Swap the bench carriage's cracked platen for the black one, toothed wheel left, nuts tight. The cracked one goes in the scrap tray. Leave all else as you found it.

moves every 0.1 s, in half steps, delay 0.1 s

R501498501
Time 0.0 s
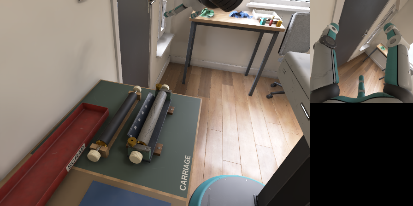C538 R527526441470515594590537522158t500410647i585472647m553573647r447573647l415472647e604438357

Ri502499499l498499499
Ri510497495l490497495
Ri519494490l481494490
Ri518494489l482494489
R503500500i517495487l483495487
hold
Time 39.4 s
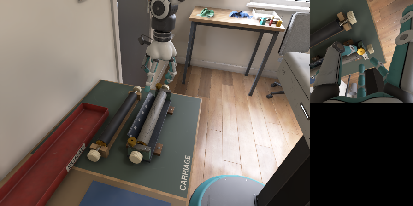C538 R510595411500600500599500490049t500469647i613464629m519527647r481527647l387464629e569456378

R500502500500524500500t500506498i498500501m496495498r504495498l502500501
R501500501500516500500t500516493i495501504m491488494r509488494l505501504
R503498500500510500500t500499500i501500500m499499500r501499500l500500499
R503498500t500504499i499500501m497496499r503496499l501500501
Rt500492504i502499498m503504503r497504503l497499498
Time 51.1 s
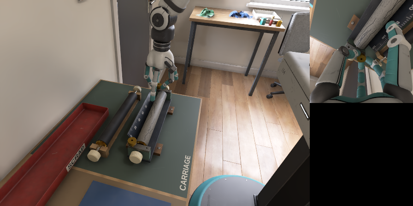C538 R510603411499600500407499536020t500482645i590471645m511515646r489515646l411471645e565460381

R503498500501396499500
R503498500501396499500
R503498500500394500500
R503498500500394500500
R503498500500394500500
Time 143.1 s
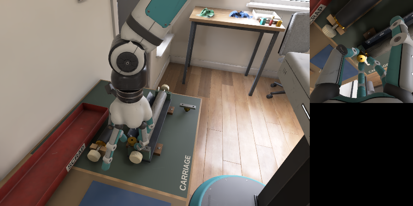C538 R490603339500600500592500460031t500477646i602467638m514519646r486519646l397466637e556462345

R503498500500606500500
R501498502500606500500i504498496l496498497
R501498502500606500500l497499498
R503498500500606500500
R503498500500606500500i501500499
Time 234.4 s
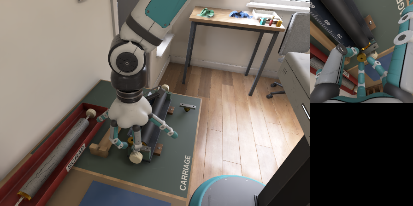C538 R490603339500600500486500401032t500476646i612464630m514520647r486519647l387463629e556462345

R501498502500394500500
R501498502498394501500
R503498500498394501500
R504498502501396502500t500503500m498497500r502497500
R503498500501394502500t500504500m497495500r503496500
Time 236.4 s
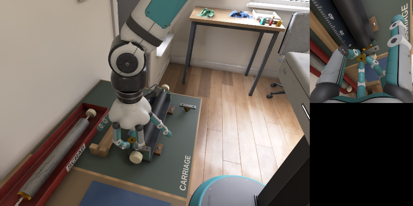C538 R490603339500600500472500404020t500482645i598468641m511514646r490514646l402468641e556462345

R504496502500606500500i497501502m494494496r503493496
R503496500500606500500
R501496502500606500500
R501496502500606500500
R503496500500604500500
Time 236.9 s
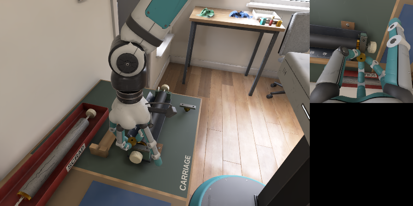C538 R490603339500600500408500461020t500482645i595469643m511514646r489514646l404469642e556462345

R503496500500604500500
R503496500500606500500
R501496502498606501500
R501496502498604501500
R503496500500604500500
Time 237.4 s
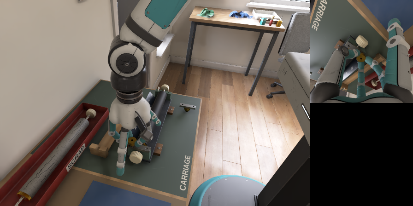C538 R490603339500600500417500556020t500482645i595470643m510514646r489514646l404469642e556462345

R503496500500606500500
R503496500500606500500
R503494500500606500500m496494497r505493496
R503496500500606500500
R501496502500606500500
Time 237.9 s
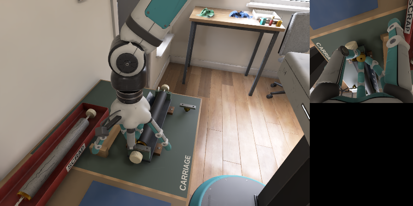C538 R490603339500600500511500599020t500482645i595470643m510515646r489514646l404469642e556462345

R501496502500604500500
R501496502500604500500t500505497m497496497r503495497
R501496502501606502500t500502499m499499499r501498499
R501496502501598502500t500499500m500501500r500501500
R503496500500562500500m500501500
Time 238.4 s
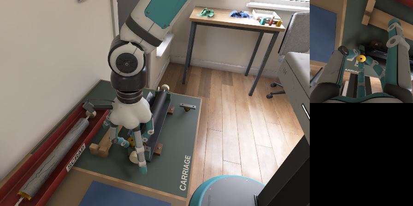C538 R490603339500600500588500547021t500482645i595470643m511515646r489515646l404469642e556462345

R503496500t500499500m500501500r499500500
Rt500499500m501501500
Rt500498500m502502500r498501500
R503498500498492501500m501501500r498501499
R501498502498456501500t500499500r499501499
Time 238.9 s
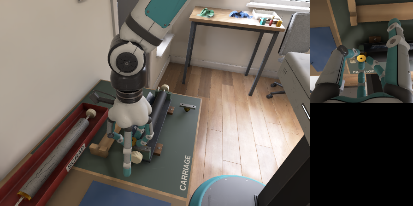C538 R490603339500600500595500530025t500479645i594470643m512517646r488517647l404469642e556462345

R502498503500418500500t500499500i509497494m501502500r499502500l492497494
R504498502500400500500t500498501i513495490l491497493
R503498500500396500500i513496490l490497493
R501498502501396502500i509497492m501501500l490497492
R501498502500396500500i507498494l492498494
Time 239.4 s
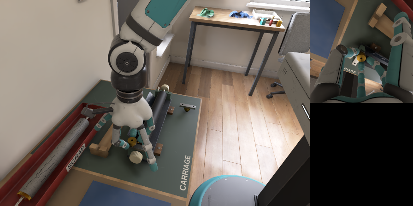C538 R490603339500600500545500590030t500477646i607465634m514519646r486519646l394465635e556462345

R503498500500396500500l496499496
R503498500498396501500l497499497
R503498500498396501500
R502498503500396500500
R502498503500396500500t500499500
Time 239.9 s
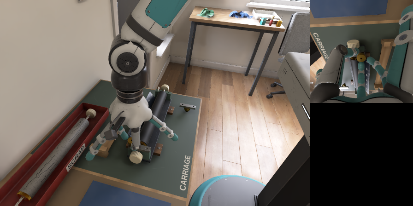C538 R490603339500600500451500587031t500477646i612464630m514519646r486519646l388464629e556462345

R501498502500396500500
R503498500500396500500
R503498500500396500500
R503498500500396500500
R501498502500396500500
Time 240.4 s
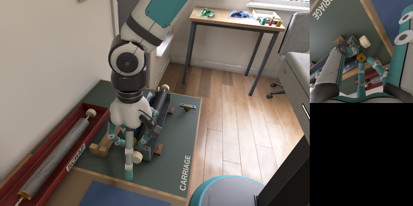C538 R490603339500600500402500517032t500476646i612464630m514519646r486519646l387464629e556462345

R501498502500396500500
R503498500500398500500
R503498500500398500500
R503498500498396501500t500501500m499499500r501499500
R501498502498396501500t500505500m497496500r503497500
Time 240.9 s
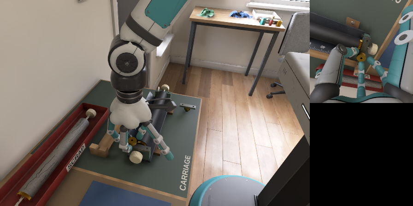C538 R490603339500600500430500429032t500476646i612464630m514519646r486519646l387464629e556462345

R502498503500404500500
R502498503501440502500t500505500m497496500r503496500
R503498500t500501500m500499500r500499500
R503498500500502500500t500507496i499500501m496494496r504494496l502500502
R503498500500510500500t500518489i495501504m490486490r510487490l505502505
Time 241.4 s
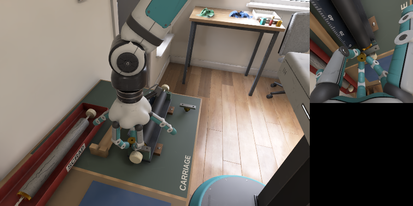C538 R490603339500600500489500401023t500481647i612464630m512516647r489516647l387464629e556462345

R503498500500518500500t500526482i494502505m486480485r514481485l506502505
R503496500500530500500i494502505m486481485l507502506
R503496500500560500500i494502505r513481486l506502505
R503496500500588500500i494502505l506502505
R503496500500602500500i494502504
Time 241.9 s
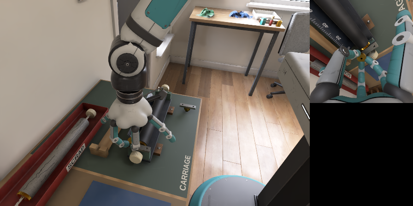C538 R490603339500600500454500411018t500483645i604466636m510514645r490514645l396466637e556462345

R501496502500606500500i494502504m487481486l503501502
R501496502498606501500i493502504
R503496500498604501500i493502504l501500501
R503496500500604500500i494502504l503501502
R501496502500606500500i495502503
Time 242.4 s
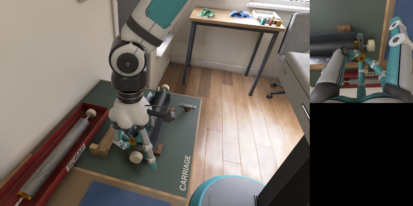C538 R490603339500600500402500479018t500483645i595469642m510514645r490514645l400467640e556462345

R501496502500606500500
R501496502500606500500i499500500
R501496502500604500500
R501496502498604501500i499500500
R501496502498606501500
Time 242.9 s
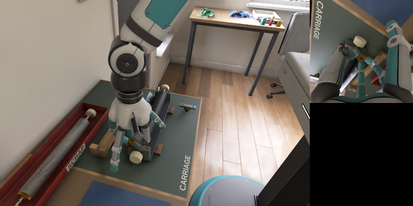C538 R490603339500600500429500570018t500483645i591470645m510514645r490514645l403468642e555462345

R500496500500606500500
R500496500500604500500
R501496502500604500500
R501496502500606500500
R501496502500604500500
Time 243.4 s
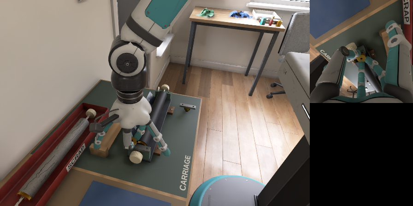C538 R490603339500600500519500598018t500483645i590471645m510514645r490514645l403468642e556462345

R501496502501592502500
R501496502501580502500
R501496502500568500500
R500496503500556500500
R500496503500544500500i499500500m483483485
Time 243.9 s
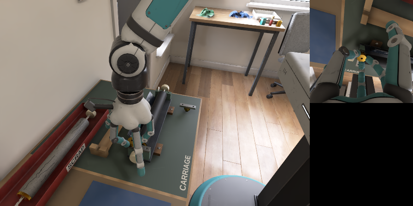C538 R490603339500600500585500553018t500483645i590471645m512513646r491514645l403468642e556462345

R501496504500534500500
R501496504500520500500
hold
hold
Rm481484485r511481486
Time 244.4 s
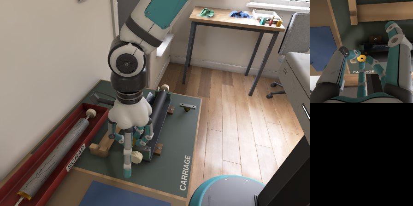C538 R490603339501600500595499530018t500483645i589471645m513513646r491514645l403468642e555462345

hold
hold
hold
hold
hold
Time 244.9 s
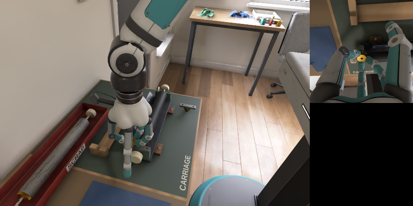C538 R490603339501600500595500530018t500483645i589471645m511514646r490514645l403468642e555462345

hold
hold
hold
hold
hold
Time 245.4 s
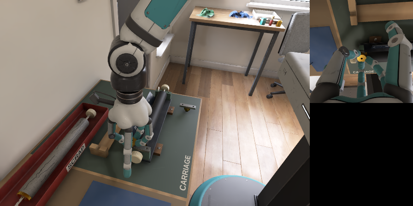C538 R490603339501600500595500530018t500483645i589471645m511514646r490514645l403468642e555462345

hold
hold
hold
hold
Rr514483486
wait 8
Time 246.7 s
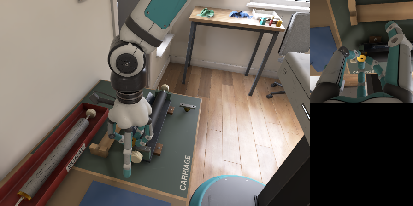C538 R490603339501600500595500530018t500484645i589471645m511514646r490514645l403468642e555462345

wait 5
Rm482483484r515483486
hold
hold
hold
hold
Rt500521486m485485487r512484488
Rt500509495m493493495r505493496
Rt500499500m500500501r500500501
Rm500501500r500501500
Rm500500499
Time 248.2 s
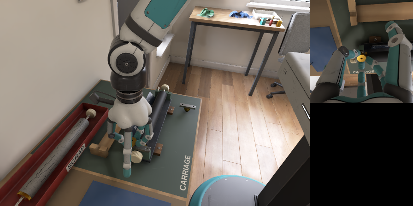C538 R490603339500600500595500530023t500481645i589471645m511516646r489516646l403468642e556462345

Rt500500499m500500499r500500499
Rt500498500i502500499m501502500r499501499l499500499
Rt500497500m502503500r499502499
hold
Rt500499500i503499499m501501500l497499498
R503496500t500498501i511496494m501501501r499502501l492497494
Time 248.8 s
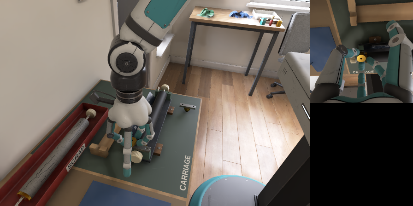C538 R490603339500600500595500530028t500478645i591471644m513519646r487518645l401468641e556462345

R503480500t500496501i513496492m502502500r498503501l489496492
R502462503t500497501i513496492r498502501l490497492
R508458519498482501500t500495500i511497492m503504500r497504500l493498494
R518468539496460501500t500498500i509497493m501501500r499501500
R525484556494442499500t500496500m503503500r497503500l497499497
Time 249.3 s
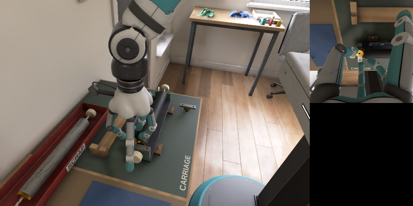C538 R492596343500600499590501543038t500473646i609465633m516522646r485522646l389464631e560458348

R530496562494432502500t500498500i503499497m501501500r498502500
R534502564494428502500t500495500m503504500r497504500
R536504563494426505500t500498500i501500499m501502500r499502500
R537504562494426505500t500496500m503504500r497504500
R540504560495426506500t500498500i502499498m501502500r499502500
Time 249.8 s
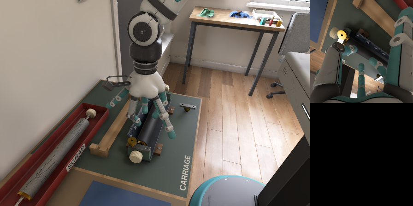C538 R499596358500600493550506586046t500469646i610465632m518525646r482525646l387464629e564455355

R541502557496426508500t500496500i504499496m503504500r497504500
R542502556496426508500t500498500i503499497m501502500r499501500
R543502553497428510500t500496500m503504500r497503500
R545502552495428511500t500498500m501502500r499502500
R546502551498428511500t500496500i503499497m503503500r497504500
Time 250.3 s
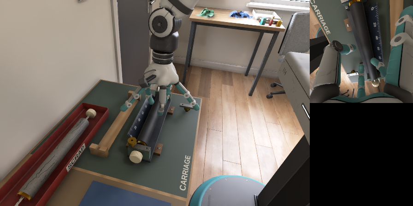C538 R510597373498599489484511598056t500464646i611464631m521529646r479529646l387464629e568453364

R547502548499428513500t500498500m501501500r499502500
R549502544499428513500t500496500m502503500r498503500
R550502543499428513500t500498500m501502500
R551502540501428514500t500496500i502499498m502504500r498503500
R551502537503428515500t500498500m501502500r499501500
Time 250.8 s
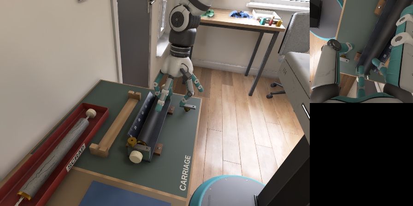C538 R523598385495599485425507566065t500460646i612464630m523532646r476533646l387464629e574450371

R550504535503428515500t500496500i501499499m503503500r498503500
R551506533503430515500t500499500m501501500r499502500
R548520529502436513500t500497500m502503500r498503500
R542534524500442510500
R528540515498460504500
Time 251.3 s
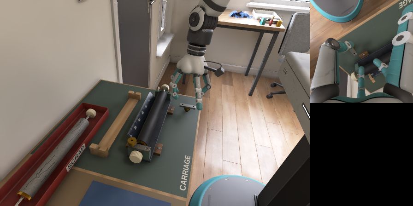C538 R535602393492598482401493509073t500455646i613463629m526536646r474536646l387464629e580449377

R513536508497482500500
R506524501
R502512499
R502504499500500500500
hold
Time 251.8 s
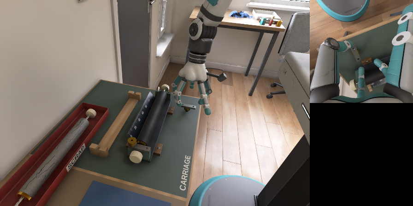C538 R538609395494598480400493496075t500454646i613463629m527537646r473537646l387464629e575454383

hold
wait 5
R502500499
hold
hold
R503510500
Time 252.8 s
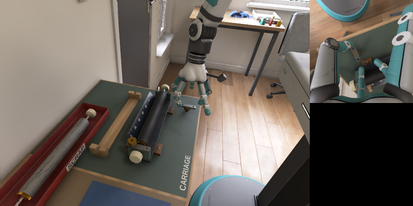C538 R538609395494598480400493496075t500454646i613463629m527537646r473537646l387464629e575455383

R504524499
R504528499
R503524500502500499500
R502516499
R502508499
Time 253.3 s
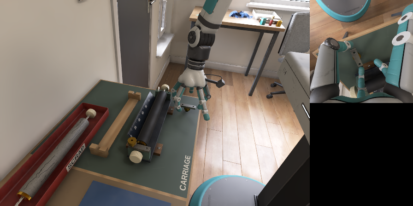C538 R538615395495598480400494496076t500454646i613463629m527537646r473537646l387464629e571458386

hold
R501500502
Rt500501500m499499500r501499500
Rt500505500m497496500r503496500
Rt500508500m495493500r505493500
Rt500510500m494492500r505492500
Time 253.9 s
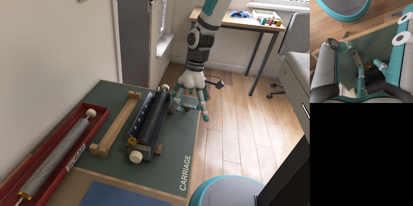C538 R538616395495598480400494496067t500459646i613463629m524534646r476534646l387464629e570459386

Rt500503500i499501501m499498500r501498500l501500501
Rt500505498i497501503m498497499r503496498l504501504
Rt500508497i494502505m497496498r505492497l506502505
Ri494502505l506502505
R502496499t500509497i494502505m497495498r505490497l506502505
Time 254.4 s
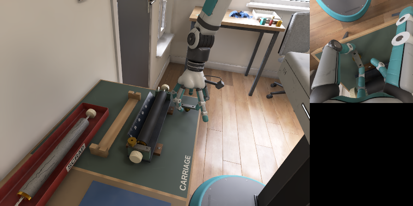C538 R538616395495598480400494496058t500463646i608465633m520528645r478533646l392465633e570459386

R502488499i494502505r505489497l506502505
R503474500i494502505l506502505
R503454500i494502504m499499500l506502504
R498438501
R484432509l503501502
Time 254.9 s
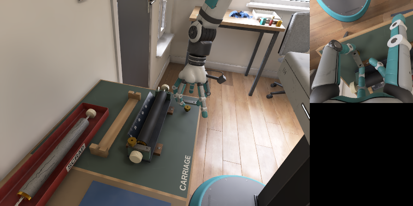C538 R538609395495598480400494496055t500463646i599468640m518524644r478533646l401468640e574456384

R465436520t500508498i496501502l505501503
R440458536i495502503
R419484546
R419498546i496502502
R432502539
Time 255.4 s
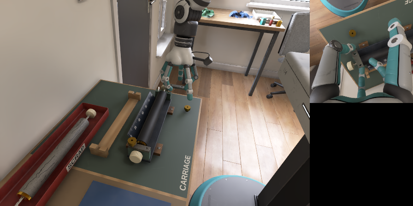C538 R523598403495598480400494496055t500463646i594470643m517524644r478533647l406469643e576453381

R458506523i497501501l501501500
R481512511i497501501
R494510505r505488497l501501501
R497506502l503501501
hold
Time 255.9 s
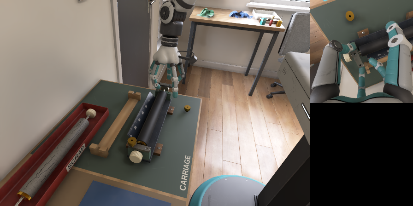C538 R514601408495598480400494496055t500463646i589471645m517524644r478533647l408470644e569459385

R503500500
hold
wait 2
R502500499
R503502500503502500500
R503504500
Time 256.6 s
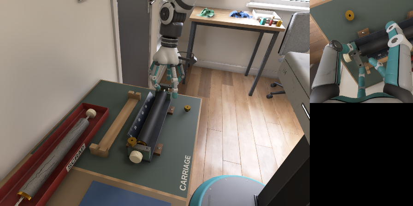C538 R515602408495598481400494496055t500463646i589471645m517524644r478533647l410471645e569459385

hold
R502502499
R500502500
R503504500
R503502500
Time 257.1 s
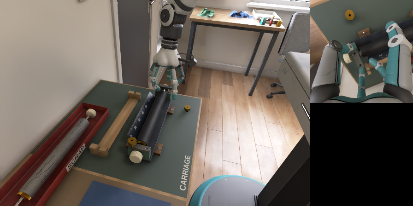C538 R514603408495598481400494496055t500463646i589471645m517524644r478533647l410471645e569460385

R503502500
hold
hold
R502500499r504487496l501500501
hold
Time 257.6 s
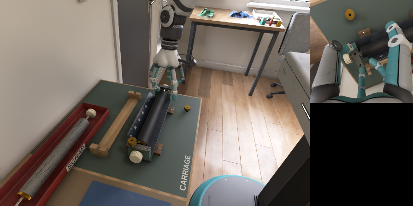C538 R515603408494598481400494496055t500463646i589471645m517524644r478533647l410471645e568460385

hold
hold
R502500499500502500500
R500502497
R500504497500502500500
